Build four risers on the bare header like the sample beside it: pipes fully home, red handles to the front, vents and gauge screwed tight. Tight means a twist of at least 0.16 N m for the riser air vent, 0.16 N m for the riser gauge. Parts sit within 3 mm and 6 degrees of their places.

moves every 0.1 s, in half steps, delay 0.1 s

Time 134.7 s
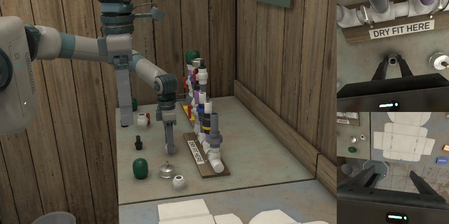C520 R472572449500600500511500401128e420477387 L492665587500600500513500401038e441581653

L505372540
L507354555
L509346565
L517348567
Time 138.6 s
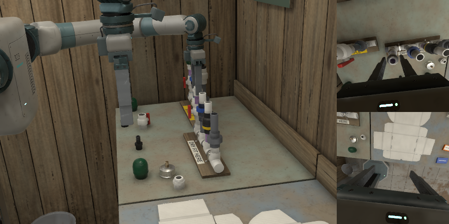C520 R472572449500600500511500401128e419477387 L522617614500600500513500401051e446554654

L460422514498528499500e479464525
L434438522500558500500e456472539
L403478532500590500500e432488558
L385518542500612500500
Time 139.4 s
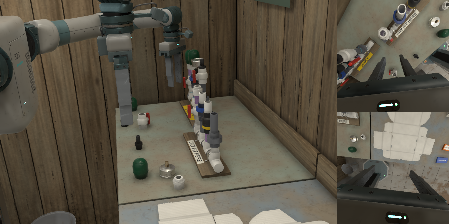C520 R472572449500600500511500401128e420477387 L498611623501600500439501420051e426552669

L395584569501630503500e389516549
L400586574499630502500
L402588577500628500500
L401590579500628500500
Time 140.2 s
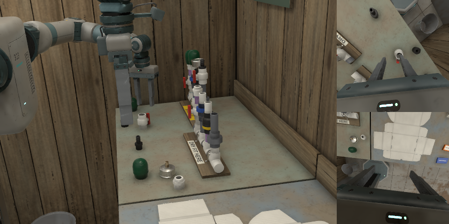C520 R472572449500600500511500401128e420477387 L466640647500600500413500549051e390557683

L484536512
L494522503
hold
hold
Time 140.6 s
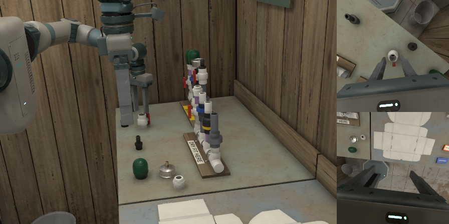C520 R472572449500600500511500401128e420477387 L461648651500600500423500564051e386558683

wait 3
L499498497
hold
hold
L499496497
hold
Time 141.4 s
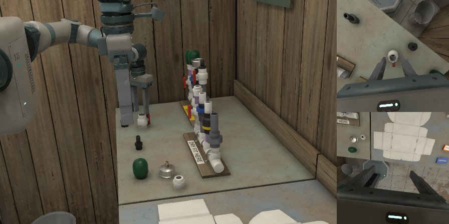C520 R472572449500600500511500401128e420477387 L461649651500600500423500564051e386558683

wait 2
L498522499
L500542500
L499542502500502500500
hold
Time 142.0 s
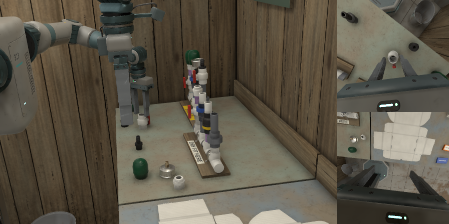C520 R472572449500600500511500401128e420477387 L461653651499600500423500564051e387559683

hold
hold
hold
hold
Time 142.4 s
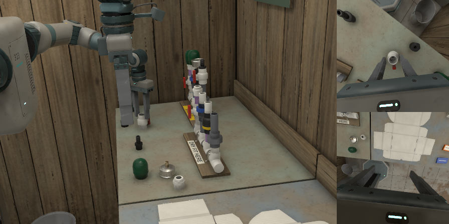C520 R472572449500600500511500401128e420477387 L462655651500600500424500565051e387560683

L499498497501500498460
L499498497500500500460
L498498499500500500460
L498498499500500500490
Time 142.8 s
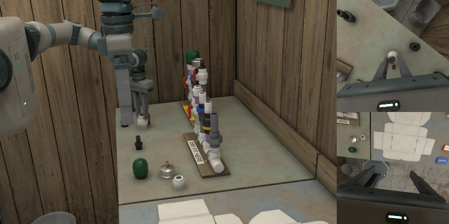C520 R472572449500600500511500401128e420477387 L462655651500600500424500565034e387560683

L501480494500500500490
L506450482500500500490
L519428460500484500500
L534420429500456500500e552492491
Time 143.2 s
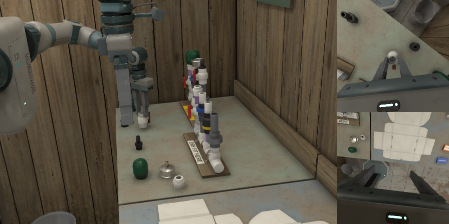C520 R472572449500600500511500401128e420477387 L462651650500600500424500564034e387560683

L550424402500432500500e578496485
L561428383500420500500e602500476
L567430372500416500500e619504465
L567430368500416500500e626502457
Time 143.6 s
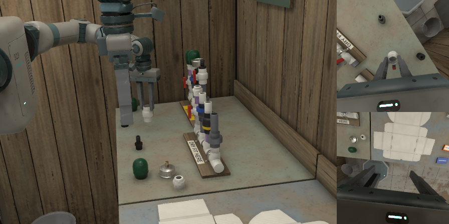C520 R472572449500600500511500401128e420477387 L471639634500600500406500533034e397559681

L565432367500416500500e632498447
L565430367500416500500
L565430367500416500500
L567432368500416500500
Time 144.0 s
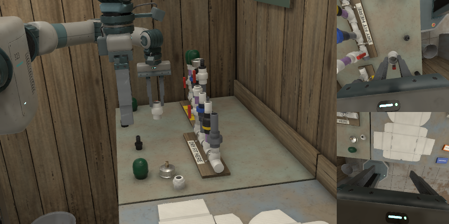C520 R472572449500600500511500401128e420477387 L482627612500600500401500486034e418559673

L570432367498412499500
L572432368498408499500e624474405
L574432372498408499500
L577432374500410500500
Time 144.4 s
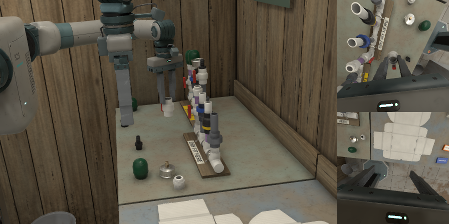C520 R472572449500600500511500401128e420477387 L494617591500600500420500440034e439556660

L584434378500416500500
L591436382500420500500
L598438386499422497500
L601440390499420497500
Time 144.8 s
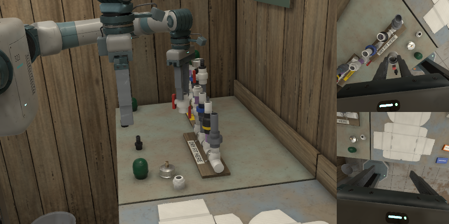C520 R472572449500600500511500401128e419478387 L509606571499600500457500410034e457551642

L602442395499418497500
L598450402499418497500
L581468420499432497500
L553494448501458498500
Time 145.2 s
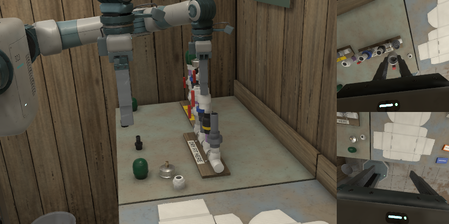C520 R472572448500600500511500401128e419478387 L526597553500600500502500400034e470545620

L528510475501480498500
L510516494
Le502502497
Re511494502 L498504503498500499500
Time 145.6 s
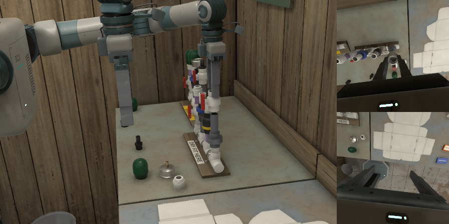C520 R472572448500600500511500401128e419478387 L531598548500600501516500401034e473544610

hold
L497502501
hold
hold
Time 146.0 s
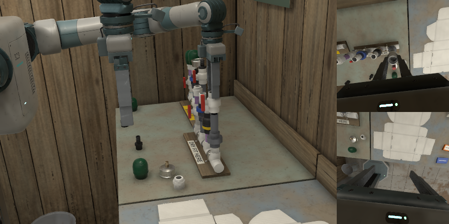C520 R472572448500600500511500401128e419477387 L531599548500600500516500401034e473545610

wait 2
L497498505
hold
L497498505
L495498504
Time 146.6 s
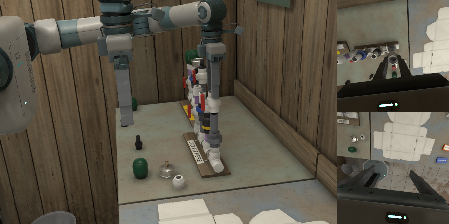C520 R472572448500600500511500401128e419477387 L531599548501600500515500401034e473545611

hold
hold
hold
L499502502
L499508502500502500500
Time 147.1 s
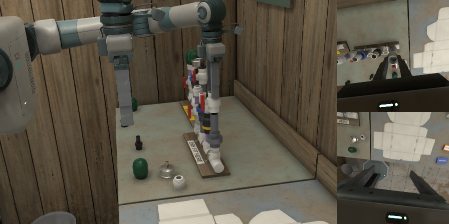C520 R472572448500600500511500401128e419477387 L531599549501600500515500401034e473545611

L499520502
L498528503
L498532503
L496532502
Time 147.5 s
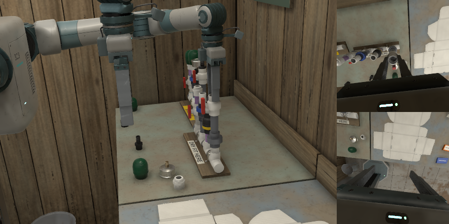C520 R472572448500600500511500401128e419477387 L531603549500600500515500401034e473546611

L496524502e498510499
hold
hold
hold
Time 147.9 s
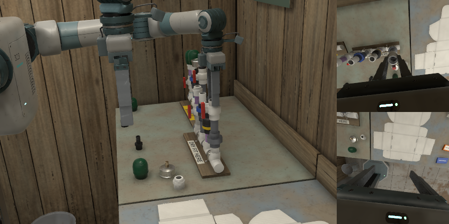C520 R472572448500600500511500401128e419477387 L531606549501600500515500401034e473548611

hold
L499500502500500500517
L497496501
hold
L496492502
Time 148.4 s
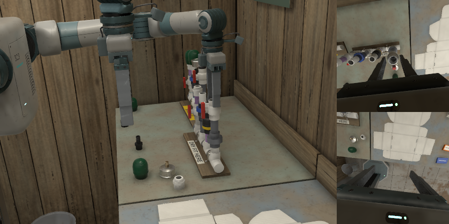C520 R472572448500600500511500401128e419477387 L531606549500600500515500401051e473548611

L496490502
L496482502
L496454502
L493424508
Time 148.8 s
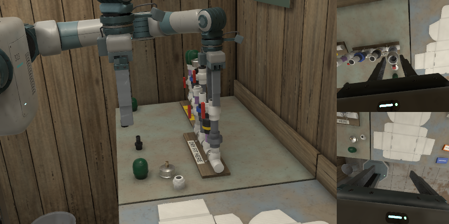C520 R472572448500600500511500401128e419477387 L531605549501600500515500401051e473547611

L476404530
L450408559
L427452590e456478600
L412502608e443508622
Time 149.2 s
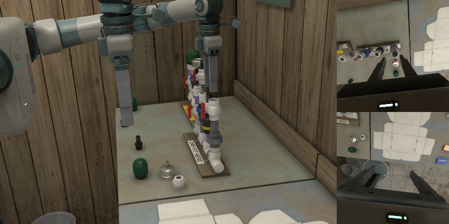C520 R472572448500600500511500401128e419477387 L528592552501600500515500401051e471541615

L404544618
L401564619
L401574619
L402574617
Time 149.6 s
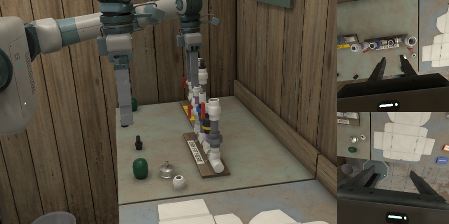C520 R472572449500600500511500401128e419477387 L514595570501600500514500401051e461544636

L400574618
L401572616
L401572619e384532601
L402572617
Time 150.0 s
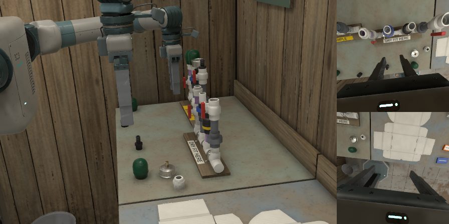C520 R472572449500600500511500401128e419477387 L498608590501600500515500401051e444552656

L402572617
L403572615
L402572614
L403570615
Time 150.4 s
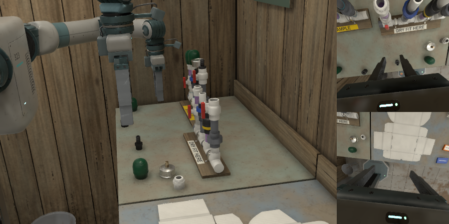C520 R472572449500600500511500401128e419477387 L483620609501600500514500401051e423556671

L403570615
L403570615
L403570615
L402570614
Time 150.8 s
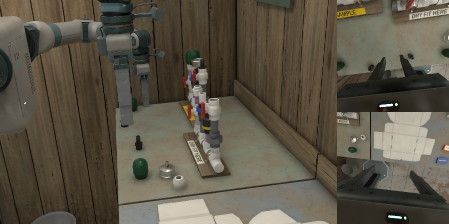C520 R472572449500600500511500401128e420477387 L467632628501600500514499401051e399558680

L403570615
L403570615
L408574611
L416574602
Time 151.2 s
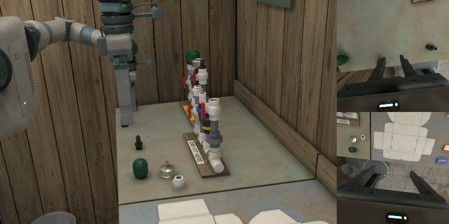C520 R472572449500600500511500401128e420477387 L451644647500600499514499401051e377555684

L438564571
L464550542
L484532516
L495518504
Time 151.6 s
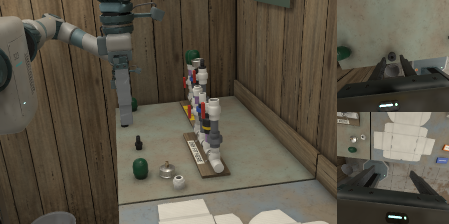C520 R472572449500600500511500401128e420477387 L440656661500600499514499401051e366552684

hold
L498500499
hold
hold
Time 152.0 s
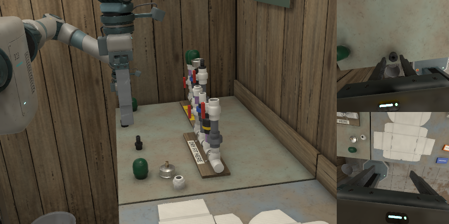C520 R472572449500600500511500401128e420477387 L440658662500600500514500401051e366553684

hold
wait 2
L500498496
L501498494
hold
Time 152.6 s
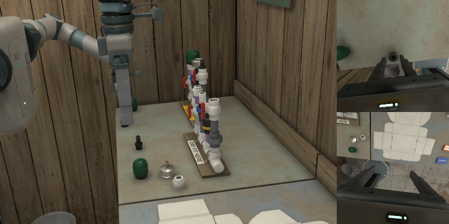C520 R472572449500600500511500401128e420477387 L440658662500600500514500401051e366553684

hold
hold
L498514496
L498530496
L497542498
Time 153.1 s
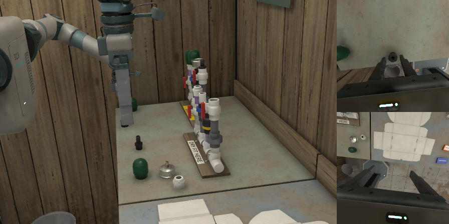C520 R472572449500600500511500401128e420477387 L440659661500600500514500401051e367553684

L498542499
L498530499
hold
hold
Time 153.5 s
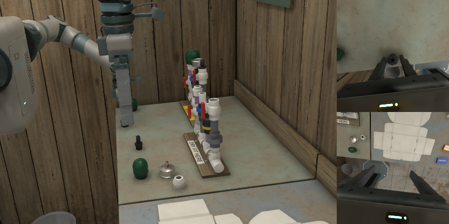C520 R472572449500600500511500401128e420477387 L440666661500600500514500401051e369555684

hold
hold
L498498499500500500460
L498498499500500500460
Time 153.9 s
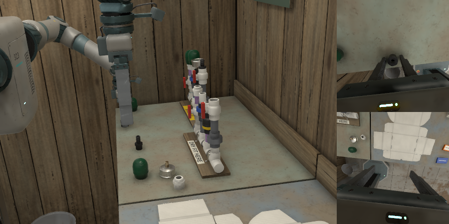C520 R472572449500600500511500401128e420477387 L440666661500600500514500401051e370555684

L498498499500500500460
hold
L501480494
L511450485
L533426463
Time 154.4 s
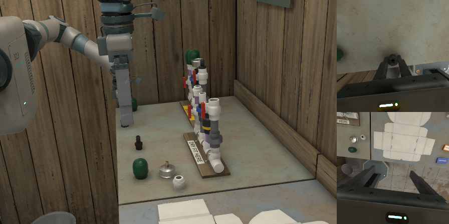C520 R472572449500600500511500401128e420477387 L440666661500600500514500401034e369555684

L558418436
L582422411e583518497
L597426397
L603430393
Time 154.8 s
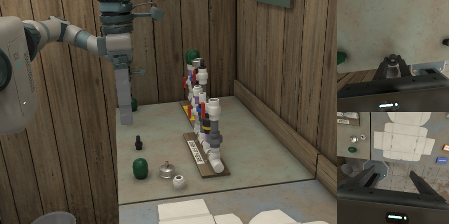C520 R472572449500600500511500401128e420477387 L448654653500600500515500401034e374556684

L601432392
L600432391
L600432391
L601432392e643506453
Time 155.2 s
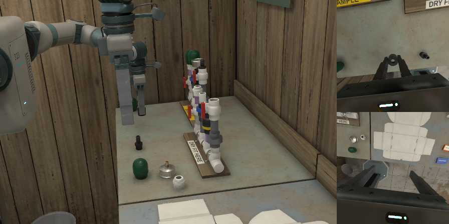C520 R472572449500600500511500401128e420477387 L465643635500600500515500401034e395560681

L602432391e642498446
L602432391e639488439
L602432391
L601432392
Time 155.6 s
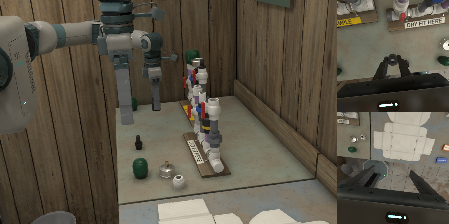C520 R472572449500600500511500401128e420477387 L482632618500600500515500401034e418560673

L601432392
L601432392
L601432392
L600432391
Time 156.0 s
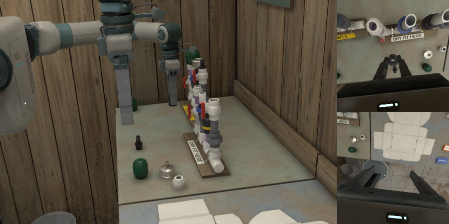C520 R472572449500600500511500401128e420477387 L500621600500600500515500401034e439557660

L601432392
L601436392e599460381
L598440395
L581458413
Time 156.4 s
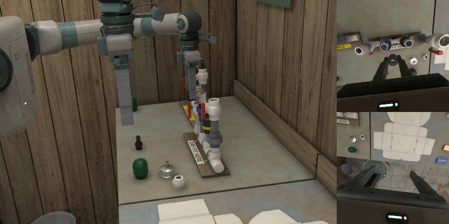C520 R472572449500600500511500401128e419477387 L517610582499600500515500401034e457552642

L555484441
L529506470
L509516492
hold
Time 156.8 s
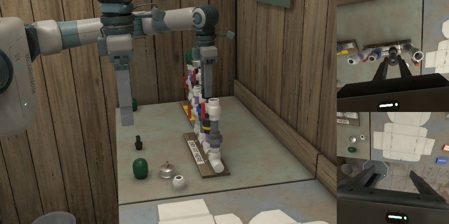C520 R472572448500600500511500401128e419477387 L528606570500600500515500401034e466549628

hold
L497500501
hold
hold
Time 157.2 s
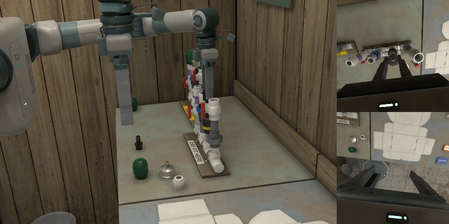C520 R472572449500600500511500401128e419477387 L528608570500600500515500401034e466550628

hold
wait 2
L496498502
L495498504
hold
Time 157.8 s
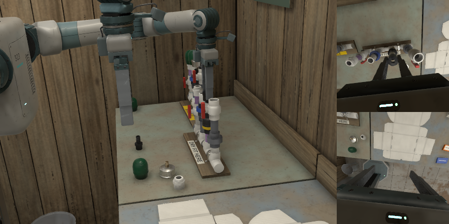C520 R472572448500600500511500401128e419477387 L528608570500600500515500401034e466550628

hold
hold
hold
L499504502
L499508502
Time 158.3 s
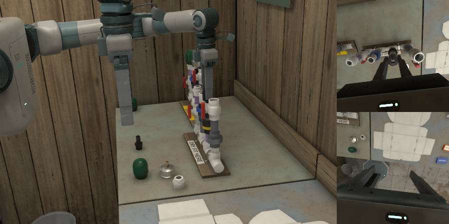C520 R472572449500600500511500401128e419477387 L528608570500600500515500401034e466550628

L499518502
L497526501
L497534501
L497534501
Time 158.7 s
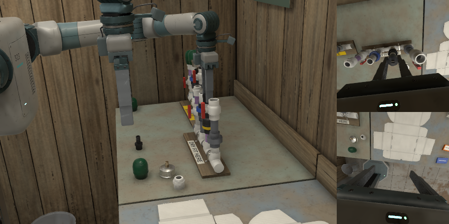C520 R472572448500600500511500401128e419477387 L528611570500600500515500401034e466551628

L497524501
hold
hold
L497504501
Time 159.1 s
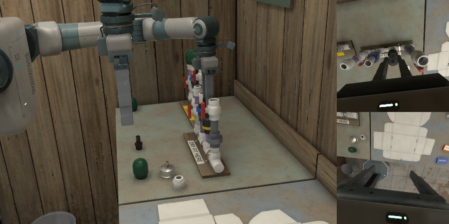C520 R472572448500600500511500401128e419477387 L528614570501600500515500401034e465554629

hold
hold
L497502501500500500521
L497500501
L497498501
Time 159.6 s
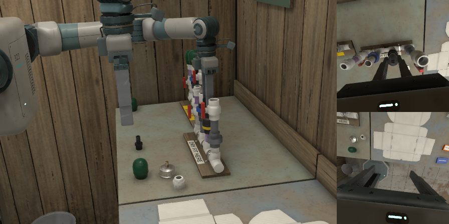C520 R472572448500600500511500401128e419477387 L528614570500600500515500401039e466554628

L497492501
L496488502
L496480502
L497454501
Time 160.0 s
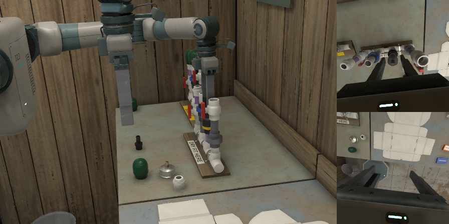C520 R472572448500600500511500401128e419477387 L528614570500600500514500401055e466554628

L492426498
L470406485e501448498
L437406468e497452505
Re508498502 L406448450e492474514
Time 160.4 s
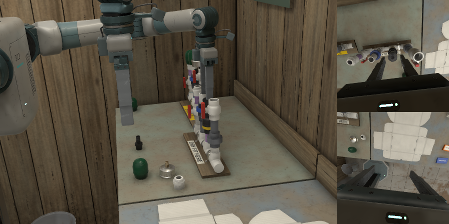C520 R472572449500600500511500401128e419477387 L527605570501600500515500401055e466549629

L387504439e492504514
L386556430e501536503
L397584422e508552486
L420604415e518566464
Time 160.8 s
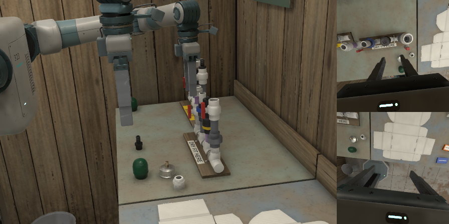C520 R472572448500600500511500401128e419477387 L511601560501600501515500401055e464547631

L442618409e524570451
L464624406
L476628405499500502500
L483628405
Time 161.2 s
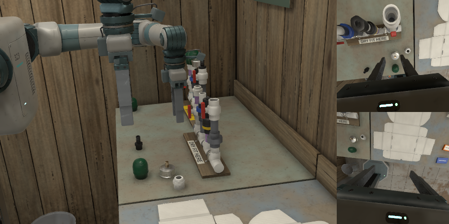C520 R472572448500600500511500401128e419477387 L501620546501600501515500401055e468557624

L487630407
L488630412
L489624422
L491598444
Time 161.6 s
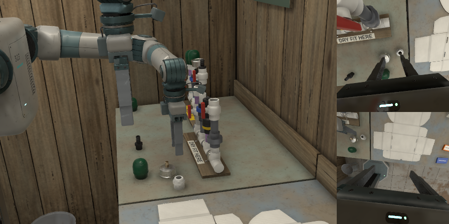C520 R472572448500600500511500401128e419477387 L499642530500600501515501401055e471571610

L495568469
L497538489e497518485
L498520496
hold
